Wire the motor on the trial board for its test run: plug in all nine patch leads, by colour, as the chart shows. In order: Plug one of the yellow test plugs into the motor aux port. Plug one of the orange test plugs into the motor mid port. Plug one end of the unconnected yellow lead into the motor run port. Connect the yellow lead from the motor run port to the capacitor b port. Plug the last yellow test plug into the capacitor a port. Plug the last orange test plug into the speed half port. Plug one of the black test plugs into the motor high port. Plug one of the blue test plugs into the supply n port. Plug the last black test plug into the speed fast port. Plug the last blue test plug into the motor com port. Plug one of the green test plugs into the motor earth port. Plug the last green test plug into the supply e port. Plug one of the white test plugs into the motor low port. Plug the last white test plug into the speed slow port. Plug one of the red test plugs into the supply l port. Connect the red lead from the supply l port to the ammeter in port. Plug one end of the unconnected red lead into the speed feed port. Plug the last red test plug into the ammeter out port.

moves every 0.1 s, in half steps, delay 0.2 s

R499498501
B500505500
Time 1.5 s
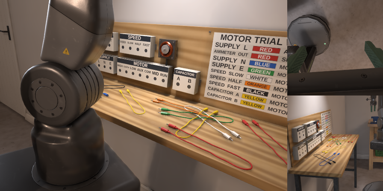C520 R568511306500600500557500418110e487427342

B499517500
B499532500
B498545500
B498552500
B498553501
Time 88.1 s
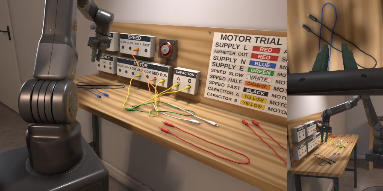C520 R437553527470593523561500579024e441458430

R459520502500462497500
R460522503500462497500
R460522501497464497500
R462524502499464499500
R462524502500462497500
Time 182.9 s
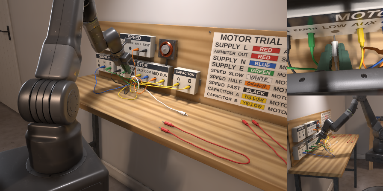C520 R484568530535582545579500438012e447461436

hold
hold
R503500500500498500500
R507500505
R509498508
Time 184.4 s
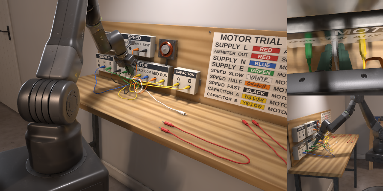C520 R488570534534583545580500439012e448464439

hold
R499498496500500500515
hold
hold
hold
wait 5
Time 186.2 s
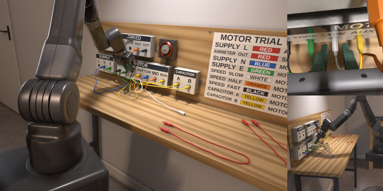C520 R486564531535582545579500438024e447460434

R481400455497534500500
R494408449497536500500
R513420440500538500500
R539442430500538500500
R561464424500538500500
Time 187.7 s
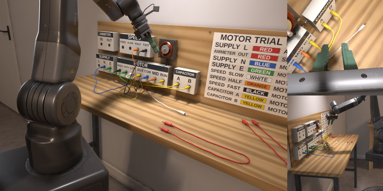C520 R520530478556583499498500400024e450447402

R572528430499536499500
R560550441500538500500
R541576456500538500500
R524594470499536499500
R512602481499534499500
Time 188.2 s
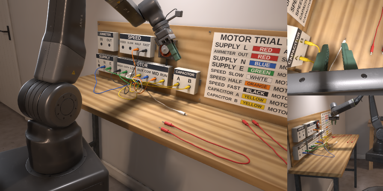C520 R541536459553583480465500406024e459449406

R505606485500532497500
R502608487501532499500
R501606489500532500500
R502590490500526500500
R500566492500520500500
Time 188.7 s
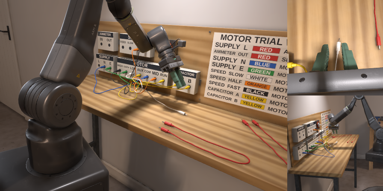C520 R545565453544582463436500423024e471459423

R499534493
hold
hold
hold
R505522493501502499500
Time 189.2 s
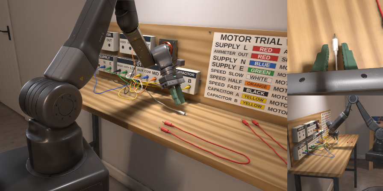C520 R545580452538582457425499434024e478466432

R512542487
R514544485499502499500
R508534488
R503518492
hold
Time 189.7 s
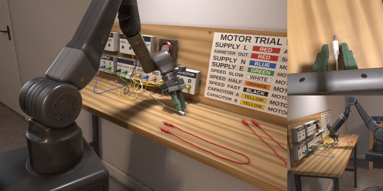C520 R547587450538582456424500435024e482470434

hold
R499500499500500500477
hold
hold
hold
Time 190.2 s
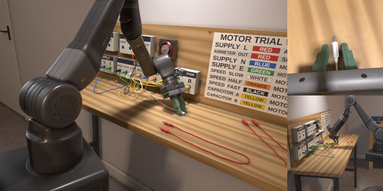C520 R548590449538581456424500435024e483471435

hold
hold
hold
hold
R499466499500496500500
R499432501501492501500
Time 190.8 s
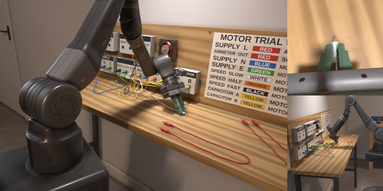C520 R548590449538581456424500435011e483471435

R496410504503480500500
R497400508500468500500
R497394511500464500500
R495396512500464500500
R489402518500462500500
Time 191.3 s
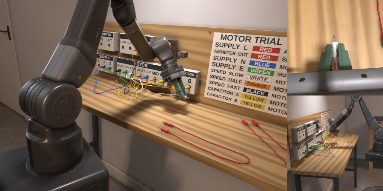C520 R547569451545582464438500422011e475461425

R482412524500462500500
R471426537500462500500
R463438549500462500500
R453454561500462500500
R444466569500462500500
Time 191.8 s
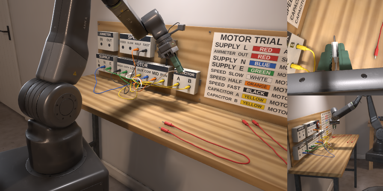C520 R542545459555582483470500405011e461451409

R436474576500462500500
R433480581501462501500
R432482583501462501500
R430482581501462501500
R430482581501462501500
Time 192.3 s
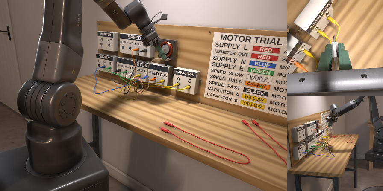C520 R526537479557582503506500400011e453448406

R430480581500462500500
R429482582500462500500
R429482582501462501500
R430482581501462501500
R429480580501462501500
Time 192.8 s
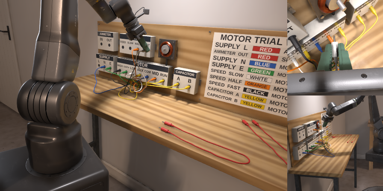C520 R506532503553582523541499409011e448449408

R429480580501462501500
R429482580501462501500
R433494576501464501500
R441510566500468500500
R464532543500480500500
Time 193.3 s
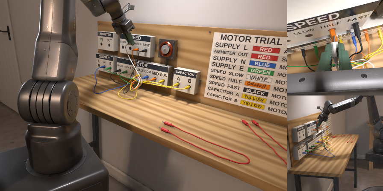C520 R486527525540582540571500429011e444451415

R486544518501492501500
R499530501
R500510497
hold
hold
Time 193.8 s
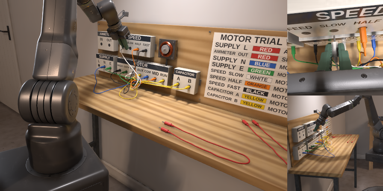C520 R479535534535582545579500439011e443454423

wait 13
R504498502501500499500
R508498506
R511498509501500499500
R509496510
R511498512
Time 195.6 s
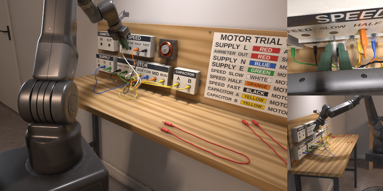C520 R481535535535582545579500439011e443455424

R513498515
R516498518
R515498516
R507498507
R497498494
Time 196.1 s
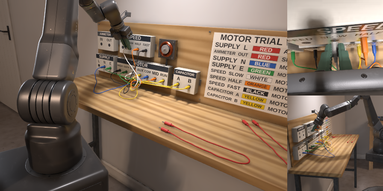C520 R483535538535582545579500439011e444456427

R496498493
hold
hold
R499496493500500500516
hold
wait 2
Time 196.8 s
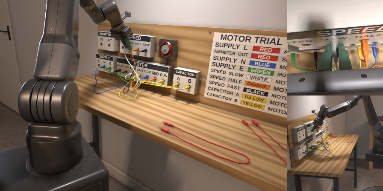C520 R483535538536581546579500439011e444456427

R497498494
hold
hold
hold
R490476482500498500497
R481458461499496501500
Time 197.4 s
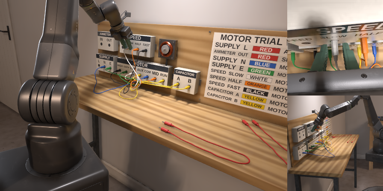C520 R483535538536581546579500439027e444456426

R483472430494486505500
R490504407488476508500
R494522398484470509500
R496528396484468509500
R500530395483468508500
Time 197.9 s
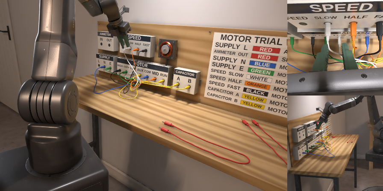C520 R479531524528584546585500447024e444450413

R505530394481468506500
R511532396484468506500
R520532399487468504500
R534530403491466502500
R545528409496466501500
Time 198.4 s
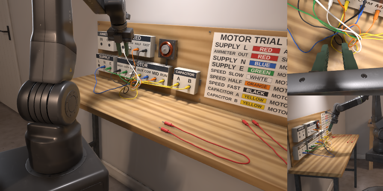C520 R480539496509592538597500476024e445446395

R554528414500468500500
R560528420501468499500
R562526423504468499500
R564526421504468499500
R564528421504468499500
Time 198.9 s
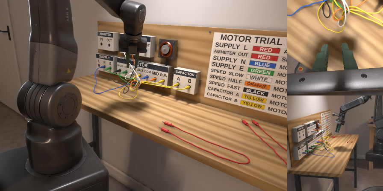C520 R493547471497593537600500507024e447444386

R565528423503468500500
R565526423504468502500
R562526423504466502500
R561528421503466500500
R562530423504468502500
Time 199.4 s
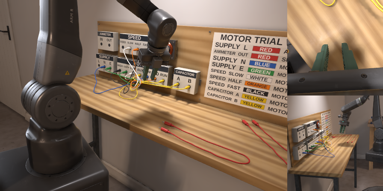C520 R510555450484591539593500537024e455445389

R559538425505466503500
R554546428505466506500
R542558439507466507500
R530568452509468508500
R516566467509474510500
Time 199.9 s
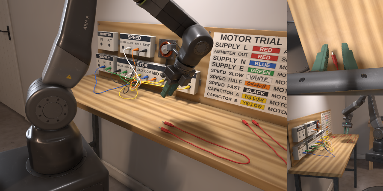C520 R527565429469588537577500564024e477451392

R507554481508480509500
R500530492
R497508497500498500500
hold
hold
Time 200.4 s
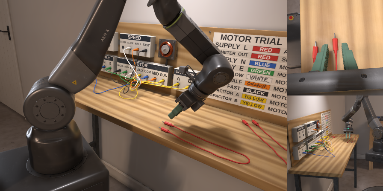C520 R532580421454582535561500579024e497461395

hold
hold
hold
R496500501
hold
hold
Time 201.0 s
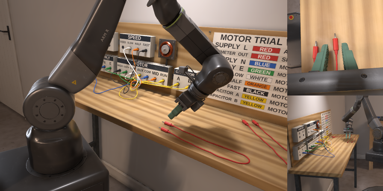C520 R532580421455582535561500579024e497461395

hold
R493518504
R487540509
R485544511
R487534509
R491518505
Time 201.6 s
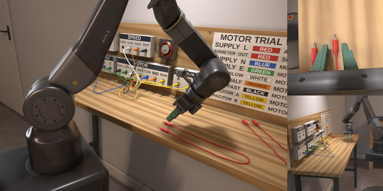C520 R530584422454582535561500579024e499462397

hold
hold
R497498500500500500476
hold
hold
R500500500
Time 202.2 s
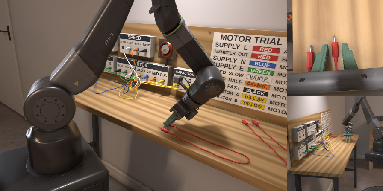C520 R528589423454582535561500579024e502464398

hold
hold
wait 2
R497470500500502497500
R496440504497506494500
R488420511489512488500
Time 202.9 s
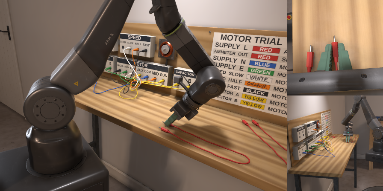C520 R529589423454582535561500579011e502464398

R483414520484518482500
R466422533483522481500
R446440545484524485500
R433464554488524489500
R424482560491524492500
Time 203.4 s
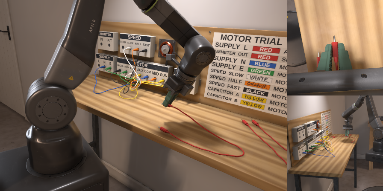C520 R525570428470590531571500570011e477451394

R420492564492524494500
R418498565493522495500
R417500563495522497500
R419500562495522497500
R419500562495522497500
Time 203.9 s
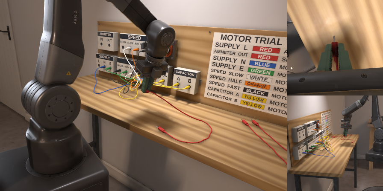C520 R504565445484595526585500553011e456446391

R419500562493522498500
R419500562493522498500
R417500563493522498500
R417500563493522498500
R419500562492522500500
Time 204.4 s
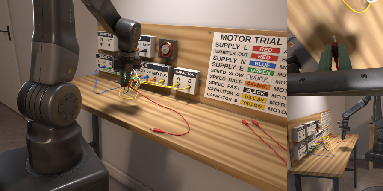C520 R481565462493597522594499533011e448445392

R419500562493522501500
R419502562493522501500
R419500562492522500500
R419500562492522500500
R419500562493522501500
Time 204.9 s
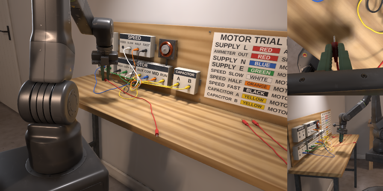C520 R458565479498599516599499513011e442447402

R420500564493524501500
R425500569496524501500
R433498578501522501500
R448496589508522500500
R463494597513524499500
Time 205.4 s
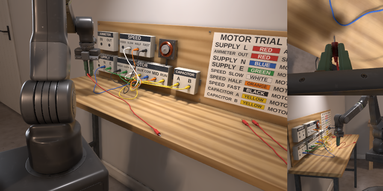C520 R436565498502600509600499491011e434452417

R479494602519524497500
R491492607522522494500
R498492609525522491500
R499492610526522490500
R501490609526522490500
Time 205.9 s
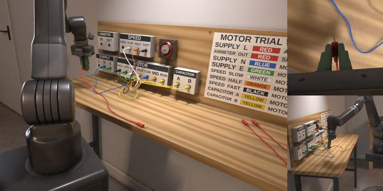C520 R427564525507598520595499469011e427461433

R504490609525522489500
R504490609525520489500
R501492606523520487500
R502502598521520487500
R504518585519518488500
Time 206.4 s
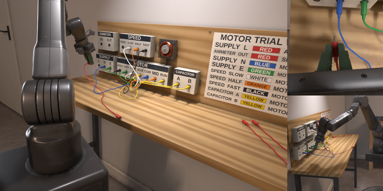C520 R426562556523590538586499449011e421474449

R505536554512510492500
R506546522
R505530503
R501508499501500499500
hold
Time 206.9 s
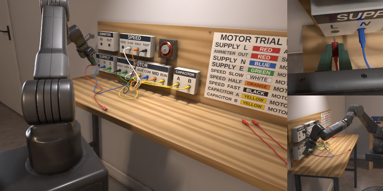C520 R426569575535582545579499439011e417491462

hold
hold
hold
R503498495
hold
R503498497
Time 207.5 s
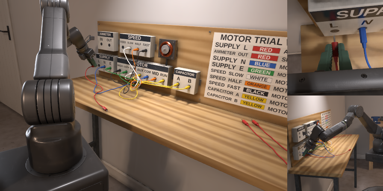C520 R427570575536582545579499439011e417491462

R501498499
hold
hold
R504498502501500501500
R507496507
R509496510
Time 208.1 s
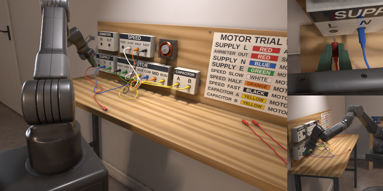C520 R427570574536582545579499439011e417491462

R509498510
R511498512
R513498515
R517498519
R516498518
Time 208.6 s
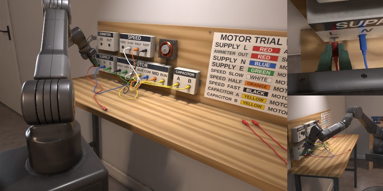C520 R429570577535582545579500438011e418493464

R508498509
R497498494
hold
hold
hold
